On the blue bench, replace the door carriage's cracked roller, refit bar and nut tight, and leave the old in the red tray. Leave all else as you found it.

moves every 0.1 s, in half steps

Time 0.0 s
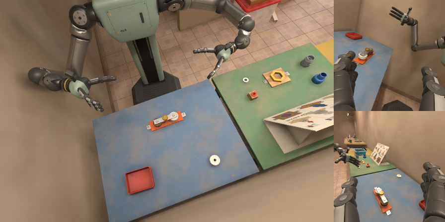C566 R423643334597508479480483403126t500425645i523574647m500574647r477574647e338695391 L529681391412507453453469583126t500576645i523426647m500426647r477426647e565679498

R498498502 L498498502
R498496502 L498496502
R498488502e500488500 L498486502e500488498
R498476502e500476500 L500474502e502474498
R497464504e500466500 L500464502e502462498
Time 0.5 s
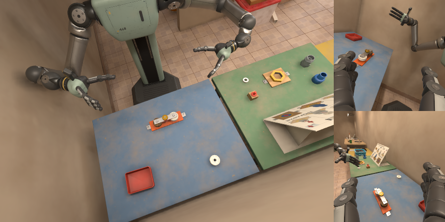C566 R423641334597508479480483403126t500425645i523574647m500574647r477574647e338693391 L530678391412507453453469583126t500576645i523426647m500426647r477426647e565676498

R497456504e501458496 L497456504e500460498
R498446502e501452494 L498446502e500458498
R498450502e501454496 L498450502e501458496
R498456502e500456498 L498456502e500458498
R498456502e500458500 L498456502e500458498
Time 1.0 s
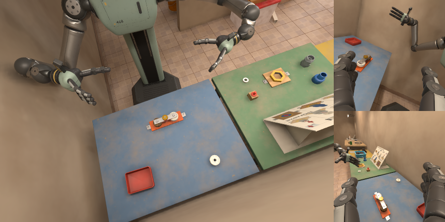C566 R423627334597508479480483403126t500425645i523574647m500574647r477574647e338681390 L530664391412507453453469583126t500576645i523426647m500426647r477426647e565665498

R498456502e500458500 L498456502e502456498
R498460502e500460500 L497460504e502458498
R498458502e502460500 L497458504e502458498
R497456504e502458500 L498456502e500458498
R497456504e500456500 L498454502e502454498
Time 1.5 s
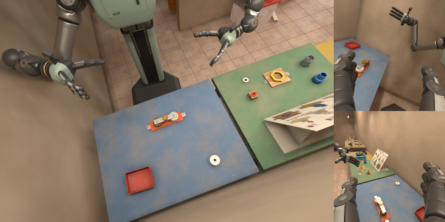C566 R423615334597508479480483403126t500425645i523574647m500574647r477574647e338669390 L529653391412507453453469583126t500576645i523426647m500426647r477426647e565654498

R498458502e500458500 L498458502e502456498
R498458502e500458500 L498458502e502456498
R500456502e500458498 L500456502e500458498
R500458502e502460500 L500458502e500458498
R497456504e502458500 L498456502e500458498
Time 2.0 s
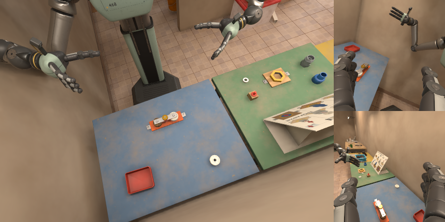C566 R423605334597508479480483403126t500425645i523574647m500574647r477574647e338658390 L530643391412507453453469583126t500576645i523426647m500426647r477426647e565643498

R497456504e500458500 L497456504e500456498
R498458502e500458500 L497458504e502456498
R498466502e501464504 L498466502e502456498
R498478502e501476506 L498478502e502466498
L498488502e502482498
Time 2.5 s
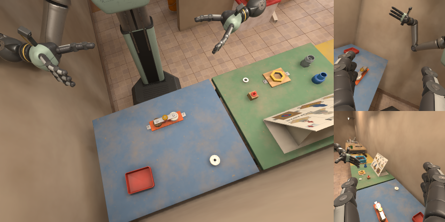C566 R423596334597508479480483403126t500425645i523574647m500574647r477574647e338648391 L529634391412507453453469583126t500576645i523426647m500426647r477426647e565632498

hold
hold
hold
hold
hold
B506502508
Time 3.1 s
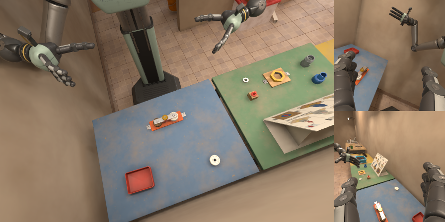C566 R423596334597508479480483403126t500425645i523574647m500574647r477574647e338648391 L529633391412507453453469583126t500576645i523426647m500426647r477426647e565631498

B518507522
B531512537
B541516548
L512506492 B547519556
R507500498 B547520556
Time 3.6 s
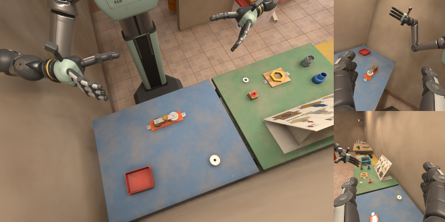C566 R448596321599508491492483402126t500425645i523574647m500574647r477574647e362648363 L547633391419508443443469576126t500576645i523426647m500426647r477426647e571631502

B542518552
B535515544
B523509530
B511504514
hold
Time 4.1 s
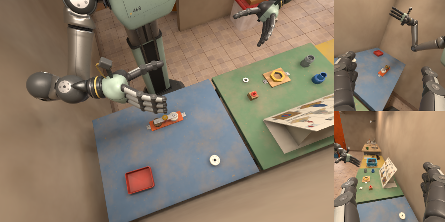C566 R486596309599508507508483402126t500425645i523574647m500574647r477574647e387648341 L573634394429507430432469566126t500576645i523426647m500426647r477426647e575631508

hold
hold
hold
hold
hold
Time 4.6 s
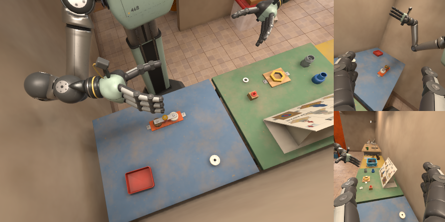C566 R485596309599508507508483402126t500425645i523574647m500574647r477574647e387648341 L571633394428507431432469567126t500576645i523426647m500426647r477426647e576631507

hold
hold
hold
E499501
E490516
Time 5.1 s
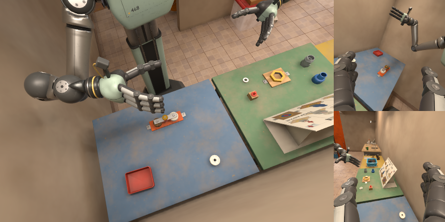C566 R485596310599508506508483402126t500425645i523574647m500574647r477574647e387648341 L571633394428507431432469567126t500576645i523426647m500426647r477426647e576631507

E473542
E458567
E454574
E465556
hold
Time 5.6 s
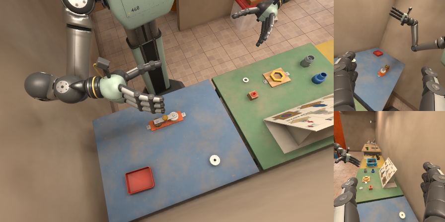C566 R485596310599508506508483402126t500425645i523574647m500574647r477574647e387648341 L571633394428507431432469567126t500576645i523426647m500426647r477426647e576631507

hold
hold
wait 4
Ri500503499r500503499
Ri500512495r500512495
Ri500518491r500518491
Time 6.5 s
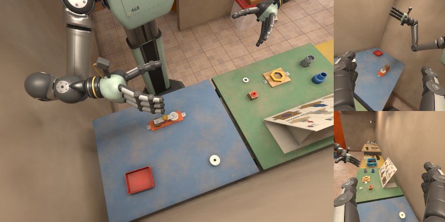C566 R485596310599508506508483402126t500425645i523577646m500574647r477577646e387648341 L571633394428507431432469567126t500576645i523426647m500426647r477426647e576631507

Ri500518490r500518490
Ri500518487r500518487
Ri500513489r500513489
hold
Ri500505496r500505496
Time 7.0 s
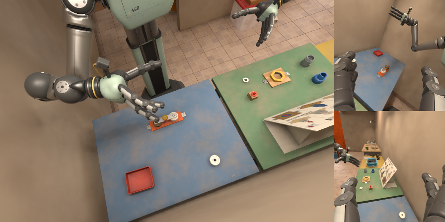C566 R485596310599508506508483402126t500424645i523600631m500574647r477600631e387648341 L571633394428507431432469567126t500576645i523426647m500426647r477426647e576631507

Ri500502499r500502499
Ri500501500r500501500 Li500497499r500497499
Li500489495r500489495
Li500482491r500482491
Li500481489r500481489
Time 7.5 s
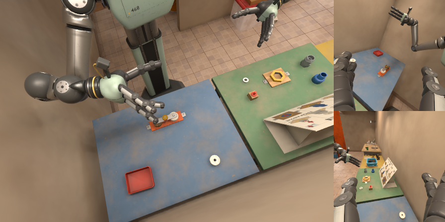C566 R485596310599508506508483402126t500424645i523603629m500574647r477603629e387648341 L571633394428507431432469567126t500576645i523420644m500426647r477420644e576631507

Li500484490r500484490
Li500489491r500489491
Li500491493r500491493
hold
Rt500501500 Lt500499500m500501500
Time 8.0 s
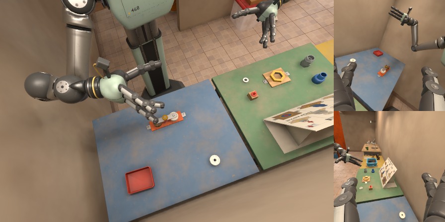C566 R485596310599508506508483402126t500424645i523603629m500574647r477603629e387648341 L571633394428507431432469567126t500576645i523398630m500426647r477398630e576631507

R495516495502508500500t500504500m500496500e478510516 L482504488487504485500t500496500m500504500
R490542488506520499500t500507500m500493500e449522540 L459514469467508464500t500492500m500508500
R483564482509528496500t500510500m500490500e449544567 L442518457448512446500t500490500m500510500
R475576481512534492500t500511500m500489500 L436518454434516435500t500489500m500511500
R470586477513538497500t500509500m500489500 L438518454427518429500t500491500m500511500
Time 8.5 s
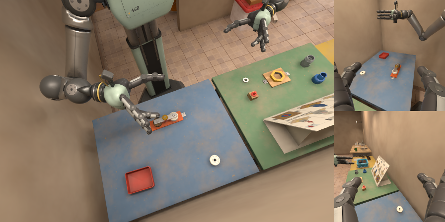C566 R482609305599506488488490401111t500434645i523603629m500563647r477603629e378657354 L561637386426510434436520575111t500566645i523397629m500437647r477397629e579629504

R466594477513538505500t500508499m500489499 L440520457425518429500t500492500m500511500
R457596479515538507500t500506499m500489499 L430522453427520431500t500494500m500511500
R450592485516538503500t500506500m500489500 L419522446434520437500t500494500m500511500
R447584491513534505500t500506500m500495500 L421518449442522443500t500494499m500511500e531500439
R446574497511526506500t500508500m500494500 L427514456449524449500t500493499m500511500e515536430
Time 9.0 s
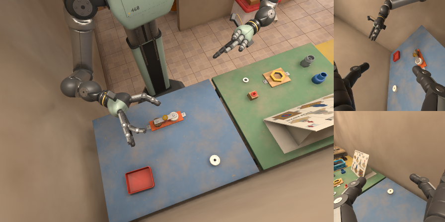C566 R470634300589514456456501410087t500444645i523603629m500548647r477603629e374669380 L541643372421516441483587546085t500556646i523397629m500453647r477397629e588624493

R449564500511522508500t500509500m500496500 L431510461455526450500t500492499m500512500e508546422
R444568505514526511500t500509500 L426508462452532447500t500491500m500505500e511536410
R435576509518534514500t500504500i500499501m500488499r500499501 L422506461443540441500t500491500m500505500
R425578515518536514500t500498500i500499500m500499500r500499500 L416506462435548441500t500491500m500503500
R420576522514530513500t500499499 L409506465432554445500t500491500
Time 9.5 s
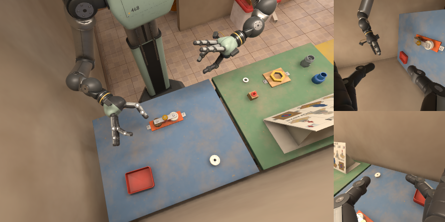C566 R453654301572530437433506426070t500452645i523602630m500539646r477602630e371671403 L520646361415531457538592492064t500545645i523397629m500463647r477397629e590634467

R417574527514526513500t500503500i500501499r500501499 L401512467435556452500t500491500m500502500
R416570529517526516500i500504496r500504496 L394518468440552457500t500495499i500501501m500510498r500501501
R413572535520528521500i500504496r500504496 L399522473440554455500t500500499i500501500m500501500r500501500
R417570536518530520500t500502500i500504496r500504496e511490574 L414520480437556448500t500498500
R429572534515528517500e533496574 L429520487435560448500
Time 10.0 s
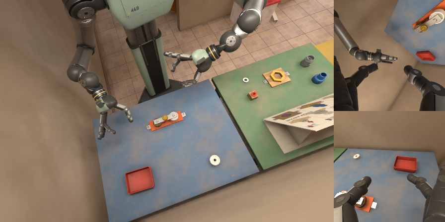C566 R430675309548550428416504447072t500454645i523600632m500544646r477600632e370668426 L494651354417551478547544424053t500539644i523400631m500468647r477400631e586635434

R445572527511522515500e549500569 L438520493437566450500i500496496r500496496e485440395
R465566519508514510500e550500553 L442522494440574453500t500498500i500496496r500496496e484414392
R486552509503506505500e542502533 L444526492446578456500i500496496r500496496e473408394
R495532503e525502517 L441538488451580461500i500496496r500496496e453422394
Re509502506 L441550481454584466500i500496496r500496496e436424395
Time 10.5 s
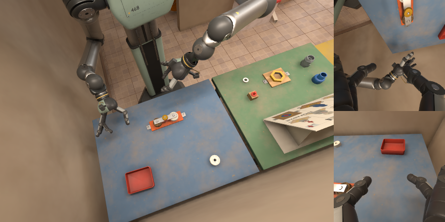C566 R422690313536557426410500456072t500454645i523600631m500544646r477600631e381668439 L478660351434575496487484402053t500537645i523402633m500466647r477402633e578615405

L454558474456582466500i500496496r500496496e428434407
R500498502 L472560468452582463500
L491556467453584462500
L505548468457586460500e423424439
L510544470464590460500i500496496r500496496e415416445
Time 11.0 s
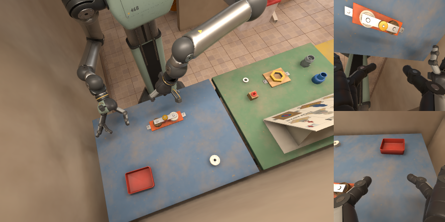C566 R421691312536557426410500456072t500454645i523600631m500544646r477600631e381668439 L473676343464593502417469454053t500537645i523402633m500466647r477402633e558598384

L514546470472594459500
L512554474480592461500
L511562476485590462500
L508560483492566472500i500496496r500496496
L505550495497530487500i500494494
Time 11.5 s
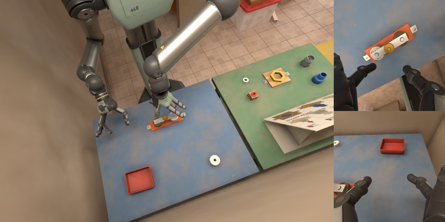C566 R421691312536557426410501456072t500454645i523600631m500544646r477600631e381668439 L476692335499600501406498533053t500536645i523402633m500466647r477402633e533589374

L504534503
hold
Li500496496r500496496
hold
hold
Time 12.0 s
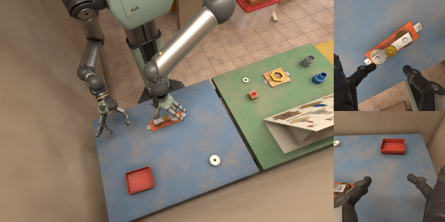C566 R421691312536557426410500456072t500454645i523600631m500544646r477600631e381668439 L477696335500600500407500537053t500536645i523401632m500466647r477402634e531591374

L500498502
hold
R501496504 Li500496496r500496496
L503496505
hold
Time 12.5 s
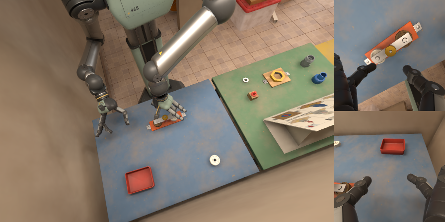C566 R421690313536557426410500456072t500454645i523600631m500544646r477600631e381668439 L477696335500600500407500537053t500536645i523402633m500466647r477403634e531591374

hold
Li500496496
L498508500t500498500m500503500r500495495
L493534486t500495500m500505500
L488556479m500505500
L491562484t500495500m500504500
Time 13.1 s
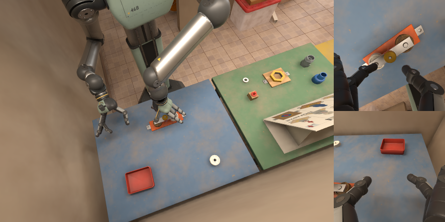C566 R421690313536557426410500456072t500454645i523600631m500544646r477600631e381668439 L475703332500600501407500537046t500534645i523402633m500469647r477403634e527595373

L495554493t500499500m500503499
L500530500t500491498i500497497m500515496r500497497
Lt500498500i500495496m500501500r500495495
Li500496496r500496496
Lm500494502r500496497
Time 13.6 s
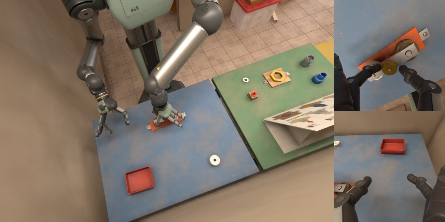C566 R421690313536557426410500456072t500454645i523600631m500544646r477600631e381668439 L475710331500600500407500537036t500529644i523401632m500475646r477403634e524600373

Lt500499501i500496497m500502501r500495495
L502496502t500496500m500505500
L502496502500498500500
L502496502t500495500m500506500
Lt500495500m500506500
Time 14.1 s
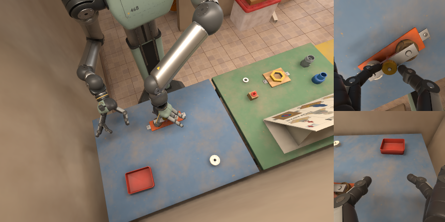C566 R421690313536557426410500456072t500454645i523600631m500544646r477600631e381668439 L475710331500600500407500536031t500526645i523398629m500478647r477402633e524600373

Lt500495500m500502500
Lt500498500m500500499
Lt500493498i500502501m500513495r500496497
L501498504500494500500t500484494i500505504m500528488r500499499
L502498502500472500500t500475489i500506505m500540479r500503502
L499498504500444500500t500475489i500506505r500507505
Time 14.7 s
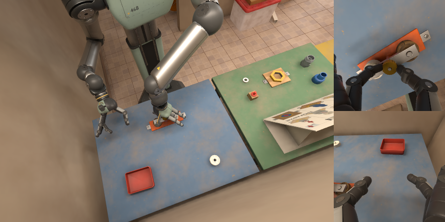C566 R421690312536557426410500456072t500454645i523600631m500544646r477600631e381668439 L475710331500600500404500527024t500523645i523401632m500481646r477402633e525601373

L499498504498414500500i500506505m500538479r500506505
L499498504500392500500i500507505r500507505
L501498504500382500500i500507504r500507504
L502498502500382500500i500507504r500506504
L502498502500380500500i500507504r500506504
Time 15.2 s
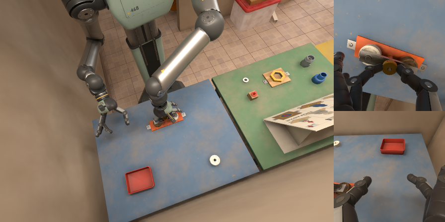C566 R421690313536557426410500456072t500454645i523600631m500544646r477600631e381668439 L475710331500600500423500436023t500522644i523411639m500481646r477412640e527609375

L502498502500382500500i500507504r500507504
L502498502500382500500i500507504r500505503
L502498502500382500500i500507503r500502501e501518504
L504498503498384500500i500506503r500502501e500506500
L504498503498386498500e498500500
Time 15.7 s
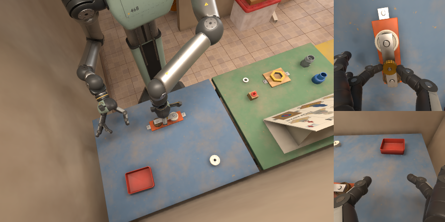C566 R421690313536557426410500456072t500454645i523600631m500544646r477600631e381668439 L474710331500600500511500401023t500522644i523420644m500481646r477417643e528615376

L504498503500384500500e496496497
L504498503500384500500e498500500
L504498503500382500500e498500500
L503498505500384500500e498502500
L503498505500388500500e498500500
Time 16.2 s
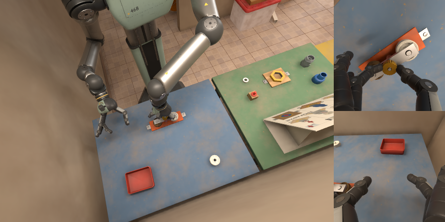C566 R421690313536557426410500456072t500454645i523600631m500544646r477600631e381668439 L474710331500600500596500473023t500522644i523423645m500481646r477419644e528615376

L503498505500388500500e500498500
L503498505500386500500e498502500
L503498505500384500500e498500500
L503498505500382500500e496496497
L503498505500386500500e500500500
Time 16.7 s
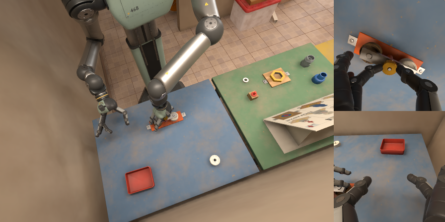C566 R421690313536557426410500456072t500454645i523600631m500544646r477600631e381668439 L474710331500600500570500571023t500522644i523423645m500481646r477419644e528615376

L503498505500386500500e500500500
L503498505500388500500e496504499
L503498505500400500500e498500500
L503498505500418500500e496496497
L503500505500448500500
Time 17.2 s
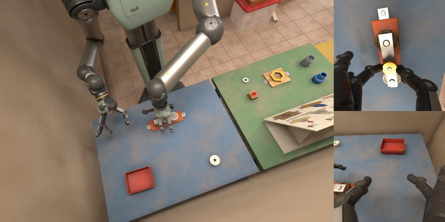C566 R421690313536557426410500456072t500454645i523600631m500544646r477600631e381668439 L475710331500600500489500599023t500522644i523423645m500481646r477419644e528615376

L501498504500478500500
hold
hold
L501500506t500483494m500526489
Lt500496499m500507498
Lt500501500m500500501
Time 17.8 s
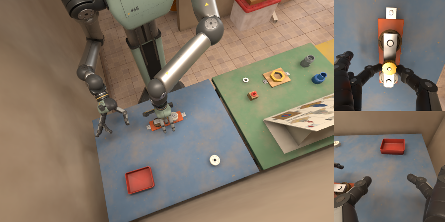C566 R421690313536557426410500456072t500454645i523600631m500544646r477600631e381668439 L475710331500600500473500596025t500522644i523423645m500479647r477419644e528616376

Lm500500499
Lt500501500m500501500
L501500504500506500500t500502500m500501499
L501498504500524500500t500504500m500498500
L500498502500550500500t500507500i500489495m500494499r500491495
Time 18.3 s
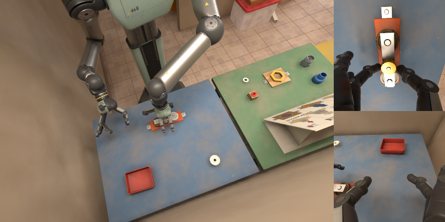C566 R421690313536557426410500456072t500454645i523600631m500544646r477600631e381668439 L475710331500600500481500598030t500524644i523423645m500476647r477419644e528615376

L500498502500582500500t500505500i500486492m500494499r500487492
L500496502500606500500i500486492m500496500r500484489
L500496502500616500500i500487491r500487490e493468492
L500498502500618500500i500488491r500490492
L500498502500616500500i500490492m500501500e491462494
